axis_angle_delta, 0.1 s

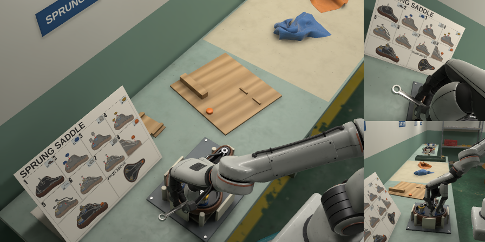R 408 298 143, 0 15 -99, 99 -16 -2, 7, tips 22 50 177, 34 78 178, 9 79 177, -14 61 79, -31 60 72. Base. Camera -19 734 1256, 44 -45 -77, -72 -70 -1

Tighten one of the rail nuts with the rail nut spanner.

position: 1.1 -0.3 0.0; rotation: -0.02 -0.02 -1.00 8.0; gripper: 0.0; thumb: 0.2 2.9 -1.1; index: -0.3 -1.5 -0.6; middle: -0.1 -1.2 -0.6; ring: 0.0 0.0 0.0; little: 0.1 0.0 0.0
base: 0.0 0.0 0.0
